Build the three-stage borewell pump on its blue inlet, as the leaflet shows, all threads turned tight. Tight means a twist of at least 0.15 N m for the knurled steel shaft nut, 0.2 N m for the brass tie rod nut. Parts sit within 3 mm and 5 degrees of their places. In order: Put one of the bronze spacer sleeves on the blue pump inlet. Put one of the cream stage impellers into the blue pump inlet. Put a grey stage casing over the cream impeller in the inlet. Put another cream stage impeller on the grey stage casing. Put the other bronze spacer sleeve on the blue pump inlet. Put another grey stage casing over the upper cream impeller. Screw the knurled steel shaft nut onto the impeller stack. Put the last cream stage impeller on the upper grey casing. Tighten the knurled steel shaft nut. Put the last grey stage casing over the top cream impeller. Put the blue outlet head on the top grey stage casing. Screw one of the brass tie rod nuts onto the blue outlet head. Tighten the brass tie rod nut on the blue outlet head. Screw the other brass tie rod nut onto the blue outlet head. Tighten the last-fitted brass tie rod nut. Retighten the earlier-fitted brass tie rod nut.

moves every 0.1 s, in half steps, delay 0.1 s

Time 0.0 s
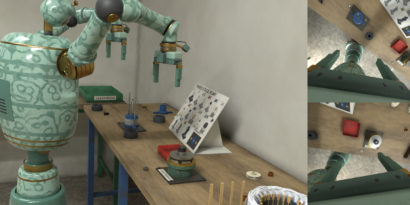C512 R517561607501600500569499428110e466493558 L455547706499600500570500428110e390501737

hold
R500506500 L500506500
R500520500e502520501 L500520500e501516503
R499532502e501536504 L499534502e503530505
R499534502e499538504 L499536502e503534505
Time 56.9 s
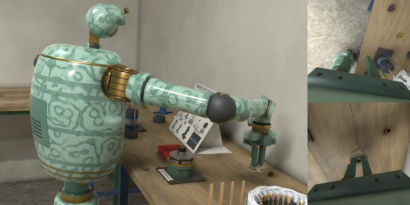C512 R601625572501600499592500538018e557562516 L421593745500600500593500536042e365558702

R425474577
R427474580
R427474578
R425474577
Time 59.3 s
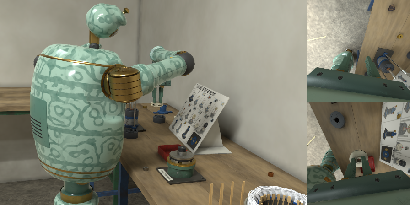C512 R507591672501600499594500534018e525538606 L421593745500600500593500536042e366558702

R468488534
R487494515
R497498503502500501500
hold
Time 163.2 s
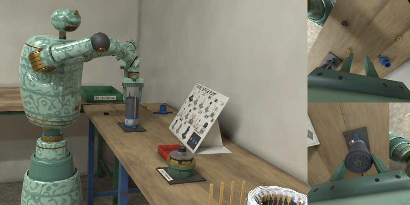C512 R476608741499600501406500466073e439527685 L465593811500600500567500575034e433547875

hold
hold
R498500499500500500513
hold
R500500500
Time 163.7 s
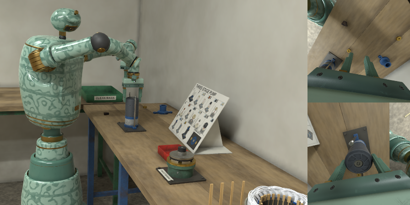C512 R476609740499600501406500466086e439527685 L465593811500600500567500575034e433547875

hold
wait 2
R498482499 L513506506500504500538
R498464499 L529514515500508500500
R495448490498500499500 L552524527500512500500
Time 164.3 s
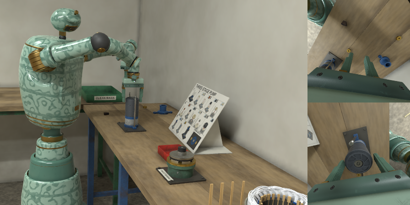C512 R476605740499600501406500466086e438525685 L468594812499600500569500573071e433548875

R489440476 L575534536501516498500
R479446447 L584540541501520498500
R466460420e460456427 L587540542501520498500
R459478403e457470415 L589540543501520498500
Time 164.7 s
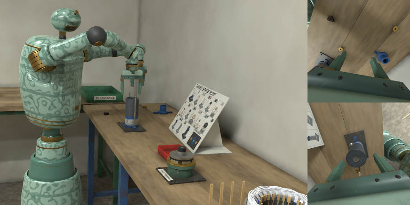C512 R471594730500600500406500466086e432517674 L486602821499600500578500563072e436550873

R456492400 L589540543501520498500
R457502398 L589540543501522498500
R455502398 L589540545501522498500
R453502397 L589542545501520498500
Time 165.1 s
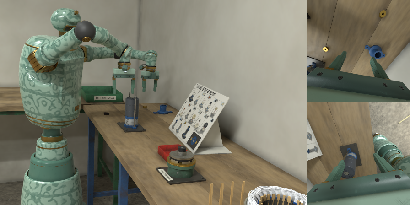C512 R463593711500600501406501466086e421515654 L503610829499600500586501551072e443552867

R454500400 L585540542501520496500
R455502398 L569544532501520496500
R455502398 L547550523501516498500
R455502398 L524540512501512498500
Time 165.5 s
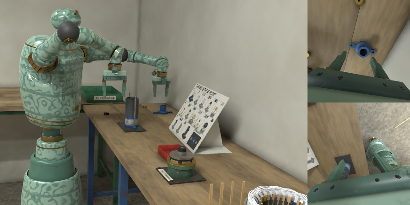C512 R453594689500600501406501466086e405518636 L519620837499600500592501539072e451557857

R454500400e417546430 L510524503
R452500399e414562433 L503510499
R455502398e412572441
R454504400e414576454 L498500499
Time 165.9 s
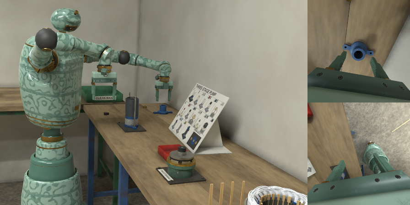C512 R444594668501600501406501465086e385531621 L521625838500600500594500535072e452558855

R451504403e412572466 L497500501500502500500
R435502414e407570477
R420500429e402578484 L500498500
R412500441
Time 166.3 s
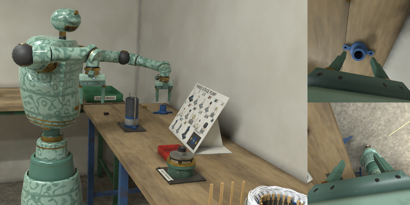C512 R429594647501600501406502465086e364547616 L521625838500600500594500534072e452559856

R412502445
R434502458
R456502474e457528510
R477500486
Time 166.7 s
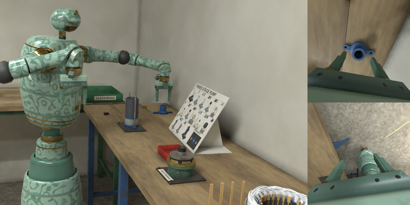C512 R415594638502600501406502465086e349561618 L521625838500600500594500534072e452559855

hold
hold
hold
hold
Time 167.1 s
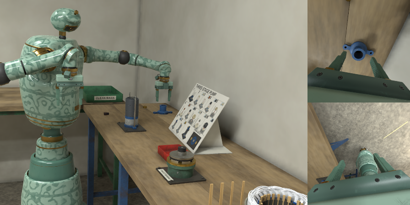C512 R414594638501600500406501466086e348561618 L521625838500600500594500534072e452559855

L501512496
L502524492
L502536494
R500500500 L501540496501500498500
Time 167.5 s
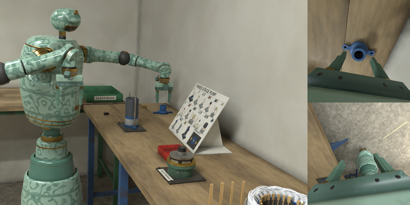C512 R414594638501600500406501466086e348561618 L522629837500600500594500534072e453561854

L499536497
L500526500
L500516500
hold
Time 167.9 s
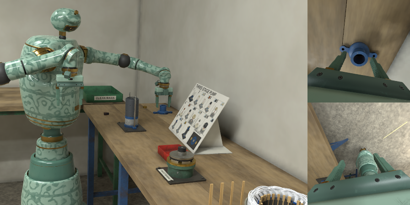C512 R414595638501600500406501466086e348561618 L522636836500600500594500534072e453564853

hold
L497498501500500500460
L497498501500500500460
L500498500500500500460
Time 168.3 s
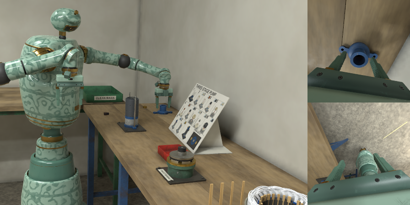C512 R414595638501600500406501466086e348561618 L522636836500600500594499534055e453564853

L500500500500500500460
L500500500500500500490
L500500500500500500490
L500500500500500500490
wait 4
L500484500500506500500
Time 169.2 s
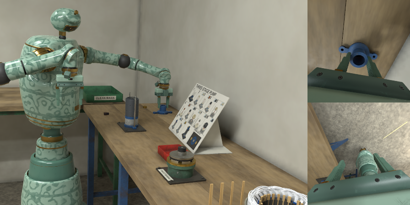C512 R414595638501600500406501466086e348561618 L522636836500600500594500534046e453564853

L497464495500512500500
L491438481500524500500
L484424464500534500500
L473424439500540500500
